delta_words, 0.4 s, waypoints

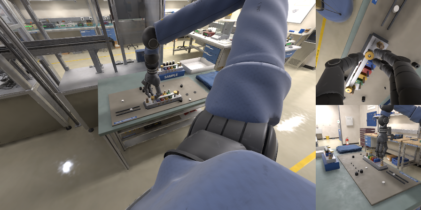R -34 478 583, 0 100 0, -72 0 69, 26, tips 0 -25 176, 15 24 178, -15 24 178. Base. Head -48 44. Camera 586, 0 70 72, 100 0 0

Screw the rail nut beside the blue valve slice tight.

R right 2 up 2 away 2 ccw 30 open 1t500500500i500500500m500500500 B500500500 E500500
